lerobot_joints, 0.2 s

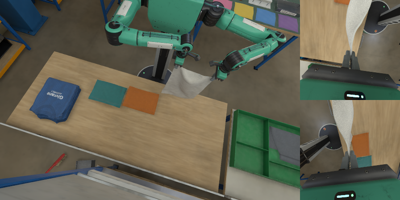R joints 96 2 -86 102 96 -93 11, 422 127 1305, 0 0 -100, 100 0 0, 4. L joints 76 82 -68 128 97 -92 -43, 422 373 1285, 1 -11 -99, -100 -1 -1, 3. Torso joints 895. Base. Camera 1034 64 2123, -38 -4 -93, -28 96 8
{"right_j1.pos": 95.7, "right_j2.pos": 1.7, "right_j3.pos": -86.3, "right_j4.pos": 102.4, "right_j5.pos": 96.4, "right_j6.pos": -92.6, "right_j7.pos": 11.1, "right_grip.pos": 3, "left_j1.pos": 76.2, "left_j2.pos": 81.7, "left_j3.pos": -68.2, "left_j4.pos": 127.9, "left_j5.pos": 97.0, "left_j6.pos": -92.5, "left_j7.pos": -42.9, "left_grip.pos": 3, "t1.pos": 894.8, "forward.pos": 0.0, "left.pos": 0.0, "turn_left.pos": 0.0}

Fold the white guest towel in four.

{"right_j1.pos": 95.0, "right_j2.pos": 0.7, "right_j3.pos": -86.9, "right_j4.pos": 101.8, "right_j5.pos": 95.5, "right_j6.pos": -92.0, "right_j7.pos": 11.3, "right_grip.pos": 5, "left_j1.pos": 78.0, "left_j2.pos": 80.5, "left_j3.pos": -67.4, "left_j4.pos": 127.8, "left_j5.pos": 95.4, "left_j6.pos": -98.5, "left_j7.pos": -42.5, "left_grip.pos": 5, "t1.pos": 894.8, "forward.pos": 0.1, "left.pos": -0.1, "turn_left.pos": 0.0}
